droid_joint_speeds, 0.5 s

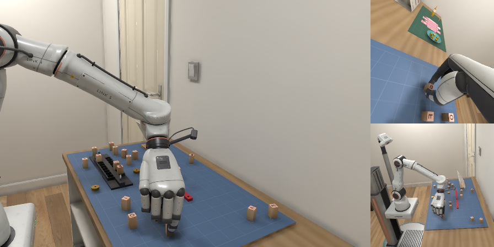R joints 9 11 110 -63 78 89, 530 -212 47, 0 0 -100, -19 -98 0, 4, tips 21 47 176, 22 83 178, 9 62 101, -14 57 90, -30 56 80. Torso joints 359. Base. Camera 286 -806 489, 41 87 -26, 91 -42 3

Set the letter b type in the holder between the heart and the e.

[-0.12, -0.27, 0.09, 0.02, 0.02, -0.28, 1.00, 0.000, 0.000, 0.000, 0.000, 0.000, 0.000, 0.000, 0.000, -0.011, 0.000, 0.002, -0.011, -0.001, 0.002, -0.008, 0.000, 0.000, 0.000, 0.000]
